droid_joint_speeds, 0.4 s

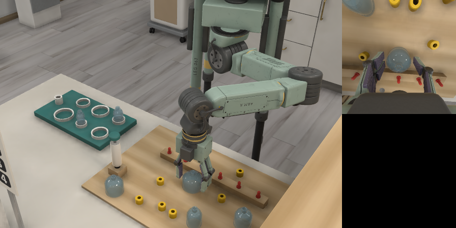R joints -52 100 81 101 79 96 144, 724 2 44, 0 0 -100, -26 -97 0, 72. Torso joints 618. Camera 1576 190 883, -78 -23 -58, -28 96 0

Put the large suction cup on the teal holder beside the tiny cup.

[0.00, 0.00, 0.00, 0.00, 0.00, 0.00, 0.00, 0.75, 0.000]
